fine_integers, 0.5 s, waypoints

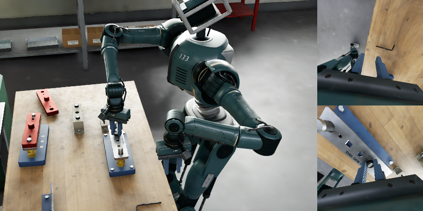R 411 76 96, 0 -2 -100, 80 -60 1, 19. L 297 429 168, 0 -1 -100, 99 -11 0, 32. Base. Camera 703 1416 1154, -28 -78 -56, -95 32 2
41140,7637,9589,27931,13994,-169,1875,29693,42869,16777,23342,20989,-133,3164,0,0,0

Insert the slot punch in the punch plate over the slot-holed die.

41124,7642,9673,27981,14021,-272,3375,29704,42881,16777,23342,20990,-135,3164,-3,0,0
